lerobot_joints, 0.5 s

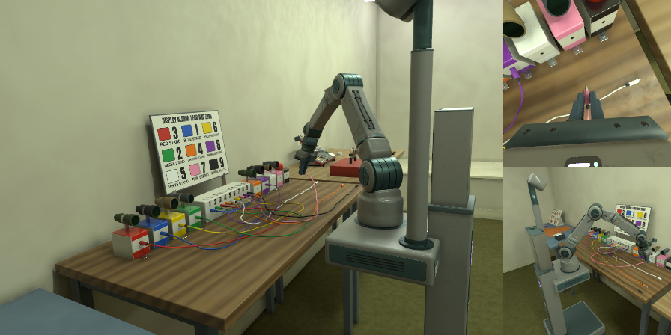R joints 47 34 6 94 8 35 -29, 532 -386 89, 32 -10 -94, -31 -95 -1, 11. Torso joints 485. Base. Camera -230 1176 440, 55 -81 -18, -83 -55 -5
{"j1.pos": 46.8, "j2.pos": 33.5, "j3.pos": 6.3, "j4.pos": 93.9, "j5.pos": 7.8, "j6.pos": 35.5, "j7.pos": -29.2, "grip.pos": 10, "t1.pos": 484.6, "forward.pos": 0.0, "left.pos": 0.0, "turn_left.pos": 0.0}

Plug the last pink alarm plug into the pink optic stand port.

{"j1.pos": 47.5, "j2.pos": 49.3, "j3.pos": 13.1, "j4.pos": 70.2, "j5.pos": 4.7, "j6.pos": 47.1, "j7.pos": -45.3, "grip.pos": 0, "t1.pos": 484.7, "forward.pos": 0.0, "left.pos": 0.0, "turn_left.pos": 0.0}
